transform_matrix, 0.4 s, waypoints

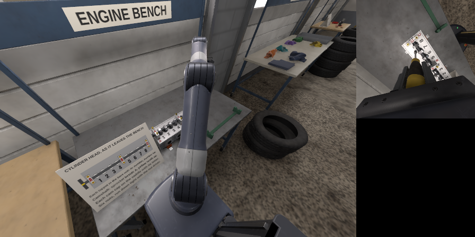R 455 -429 355, -3 1 -100, -93 36 3, 33. Base. Head -40 48. Camera 1 101 778, 51 -43 -74, -65 -76 0
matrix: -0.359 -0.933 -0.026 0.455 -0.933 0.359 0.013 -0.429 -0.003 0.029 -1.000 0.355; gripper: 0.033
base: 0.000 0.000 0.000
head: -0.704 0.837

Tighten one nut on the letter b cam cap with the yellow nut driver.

matrix: 0.517 -0.854 -0.057 0.451 -0.856 -0.516 -0.033 -0.386 -0.001 0.066 -0.998 0.365; gripper: 0.000
head: -0.701 0.837
